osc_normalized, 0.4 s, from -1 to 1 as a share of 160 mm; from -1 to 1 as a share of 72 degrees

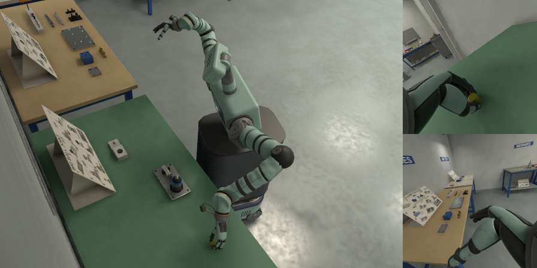R 358 -459 1148, 78 9 -62, 1 -99 -13, 81, tips 13 -10 103, 18 89 104, 3 90 105. L 374 626 839, 34 3 -94, 9 -100 0, 13, tips 13 -26 104, 20 -52 105, 5 -51 105. Base. Camera 717 1206 2235, -25 -62 -74, -95 30 8

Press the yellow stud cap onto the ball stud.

[-0.003, 0.000, 0.001, 0.000, 0.000, 0.000, -1.00, 0.000, 0.000, 0.000, 0.000, 0.000, 0.000, 0.000, 0.000, 0.000, 0.233, -0.080, 0.190, 0.056, 0.002, -0.080, 1.00, -0.004, -0.006, -0.004, -0.002, 0.009, 0.000, 0.000, 0.000, 0.000, 0.000, 0.000, 0.000]
